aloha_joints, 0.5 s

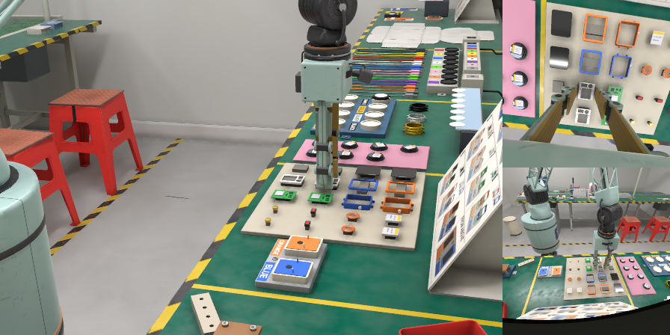R joints 48 42 115 0 23 42, 489 -517 841, 0 0 -100, -100 0 0, 49. Torso joints 113. Camera -788 -753 1371, 89 28 -37, 28 -96 -4
[0.845, 0.729, 2.013, 0.002, 0.396, 0.729, 0.28, 0.113]

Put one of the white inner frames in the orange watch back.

[0.845, 0.733, 2.013, 0.002, 0.392, 0.729, 0.22, 0.113]
